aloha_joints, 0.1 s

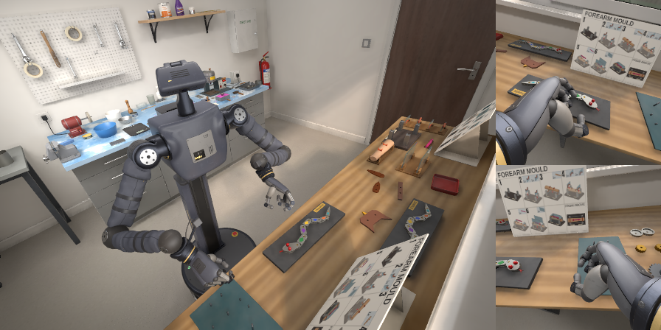R joints 11 42 -13 116 48 -57 55, 533 -199 91, 14 65 -75, 98 -21 0, 6, tips 17 32 107, 18 62 108, 7 43 74, -10 40 66, -21 39 60. L joints 28 36 -49 135 5 -85 111, 489 80 133, 39 -58 -71, -83 -56 0, 24, tips 16 -20 107, 17 -75 108, 6 -43 74, -10 -40 66, -21 -39 59. Torso joints 730. Base. Camera 963 -403 824, -66 50 -56, 65 75 -9
[0.496, 0.622, -0.848, 2.349, 0.083, -1.485, 1.933, 0.25, 0.016, -0.020, 0.107, 0.017, -0.075, 0.108, 0.006, -0.043, 0.074, -0.010, -0.040, 0.066, -0.021, -0.039, 0.059, 0.187, 0.736, -0.228, 2.030, 0.833, -0.998, 0.963, 0.06, 0.017, 0.032, 0.107, 0.018, 0.062, 0.108, 0.007, 0.043, 0.074, -0.010, 0.040, 0.066, -0.021, 0.039, 0.060, 0.730, 0.000, 0.000, 0.000]

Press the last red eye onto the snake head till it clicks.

[0.492, 0.625, -0.843, 2.355, 0.085, -1.482, 1.937, 0.25, 0.016, -0.019, 0.107, 0.017, -0.075, 0.108, 0.006, -0.044, 0.074, -0.010, -0.040, 0.066, -0.021, -0.039, 0.059, 0.187, 0.735, -0.229, 2.030, 0.832, -0.998, 0.963, 0.06, 0.017, 0.032, 0.107, 0.018, 0.062, 0.108, 0.007, 0.043, 0.074, -0.010, 0.040, 0.065, -0.021, 0.039, 0.060, 0.730, 0.000, 0.000, 0.000]
